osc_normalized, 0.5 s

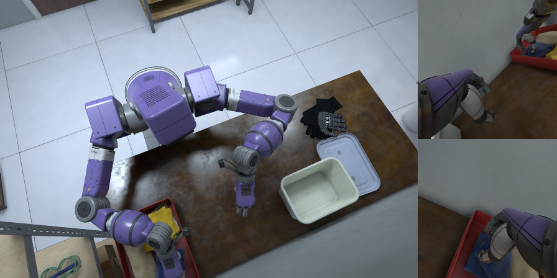R 653 -106 56, 4 6 -100, 99 -12 3, 45, tips 14 17 124, 24 77 125, 6 77 125, -10 40 66. L 519 185 143, 10 -3 -99, -96 25 -11, 44, tips 15 -17 124, 24 -76 125, 7 -76 125, -10 -40 66. Base. Camera 611 31 1200, -33 11 -94, 33 94 0

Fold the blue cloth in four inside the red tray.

[-0.002, 0.000, 0.032, 0.000, 0.000, 0.000, 0.06, 0.000, 0.000, 0.000, 0.000, 0.000, 0.000, 0.000, 0.000, 0.000, 0.000, 0.000, 0.000, 0.000, 0.000, 0.000, 0.000, 0.000, 0.000, 0.08, 0.000, 0.000, 0.000, 0.000, 0.000, 0.000, 0.000, 0.000, 0.000, 0.000, 0.000, 0.000, 0.000, 0.000, 0.000]
